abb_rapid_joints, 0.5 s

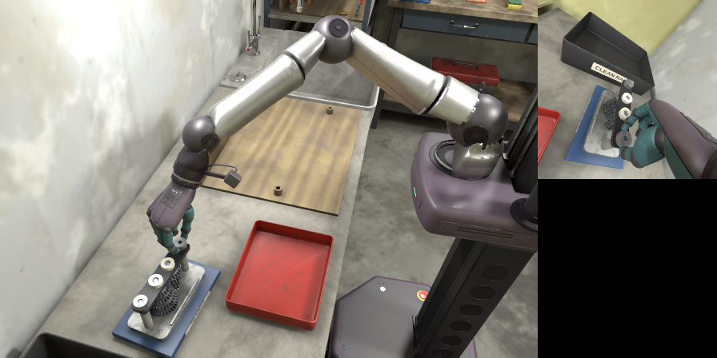R joints 11 70 60 69 -42 37 -28, 643 294 990, 0 0 -100, 42 91 0, 11, tips 8 27 125, 20 63 125, 7 45 70, -10 41 62, -22 41 56. Torso joints 772. Base. Camera 357 810 1697, 13 -72 -68, -98 -20 1
MoveAbsJ [11.0,70.0,60.4,69.2,-42.2,37.0,-27.9], vmax, fine, tool0;
g_MoveTo 11.3;
Set_thumb [8.0,27.2,124.8];
Set_index [20.4,62.5,125.1];
Set_middle [6.8,44.6,70.1];
Set_ring [-9.8,41.4,62.2];
Set_little [-21.8,40.7,56.1];
Set_torso [772.2];
Set_base [0.0,0.0,0.0];

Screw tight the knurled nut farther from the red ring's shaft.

MoveAbsJ [11.0,69.9,60.4,69.3,-42.2,37.0,-27.8], vmax, fine, tool0;
g_MoveTo 18.8;
Set_thumb [14.6,21.7,124.7];
Set_index [15.1,69.0,124.9];
Set_middle [6.8,44.6,70.2];
Set_ring [-9.8,41.4,62.4];
Set_little [-21.5,40.7,56.1];
